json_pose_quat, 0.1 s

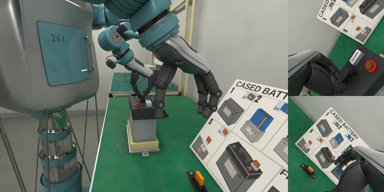R 536 -139 240, 0 0 -100, 83 55 0, 77, tips 15 0 124, 21 92 126, 4 93 125. L 352 114 198, -14 28 -95, -88 -47 -1, 14, tips 16 -32 124, 21 -61 125, 5 -61 126. Base. Camera 561 -426 345, -33 90 -27, 94 35 2
{"right": {"position": [0.536, -0.139, 0.240], "rotation": [0.001, -0.473, -0.881, 0.001], "gripper": 0.077, "thumb": [0.015, 0.000, 0.124], "index": [0.021, 0.092, 0.126], "middle": [0.004, 0.093, 0.125]}, "left": {"position": [0.352, 0.114, 0.198], "rotation": [0.084, -0.849, 0.506, 0.131], "gripper": 0.014, "thumb": [0.016, -0.032, 0.124], "index": [0.021, -0.061, 0.125], "middle": [0.005, -0.061, 0.126]}, "base": [0.000, 0.000, 0.000]}

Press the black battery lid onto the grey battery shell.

{"right": {"position": [0.561, -0.103, 0.214], "rotation": [0.001, -0.481, -0.877, 0.001], "gripper": 0.056, "thumb": [0.015, 0.012, 0.124], "index": [0.021, 0.081, 0.126], "middle": [0.004, 0.081, 0.125]}, "left": {"position": [0.352, 0.114, 0.199], "gripper": 0.018, "thumb": [0.016, -0.030, 0.124], "index": [0.021, -0.063, 0.125], "middle": [0.005, -0.064, 0.126]}}
